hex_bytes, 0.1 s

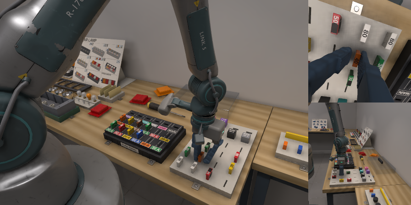R 99 491 499, -6 100 4, -82 -7 57, 18. Base. Camera 504, -5 49 87, 100 9 0

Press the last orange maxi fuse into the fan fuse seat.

8007FF8007F1801800FEC800800800
